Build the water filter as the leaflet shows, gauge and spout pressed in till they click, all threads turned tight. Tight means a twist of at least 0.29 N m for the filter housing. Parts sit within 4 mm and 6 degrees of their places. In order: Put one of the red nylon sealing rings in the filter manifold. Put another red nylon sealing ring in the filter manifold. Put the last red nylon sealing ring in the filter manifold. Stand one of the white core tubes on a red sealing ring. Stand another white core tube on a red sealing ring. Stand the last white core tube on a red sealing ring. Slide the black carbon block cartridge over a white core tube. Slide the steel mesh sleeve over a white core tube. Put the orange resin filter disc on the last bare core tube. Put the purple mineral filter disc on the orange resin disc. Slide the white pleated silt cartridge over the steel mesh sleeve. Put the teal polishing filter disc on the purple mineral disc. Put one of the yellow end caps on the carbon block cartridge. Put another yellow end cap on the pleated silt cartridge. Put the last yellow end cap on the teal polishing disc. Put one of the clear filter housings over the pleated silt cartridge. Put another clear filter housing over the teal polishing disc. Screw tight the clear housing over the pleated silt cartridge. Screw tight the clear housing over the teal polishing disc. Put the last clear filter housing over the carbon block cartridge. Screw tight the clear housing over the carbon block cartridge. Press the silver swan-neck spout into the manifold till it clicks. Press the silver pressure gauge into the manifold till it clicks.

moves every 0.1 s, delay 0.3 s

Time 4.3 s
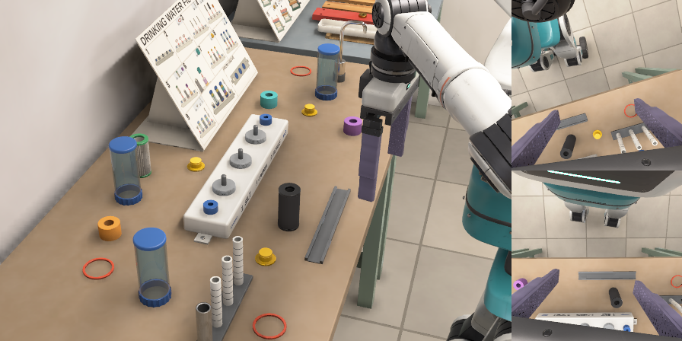C534 R565662553500600500454500411128e601607618 L551669491500600500454500411128e572612420

hold
B505500504
B518500515
B534501527
B545501535
L497501500 B548502537
B541501533
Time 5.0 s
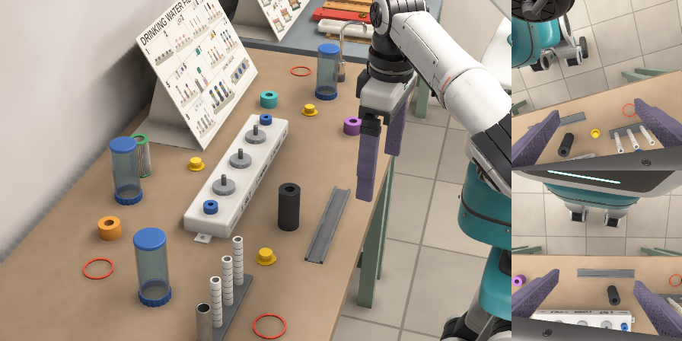C534 R561662553499600500457500410128e596607619 L548669491499600500457500410128e571612420

B527501522
B510500509
L503499500
hold
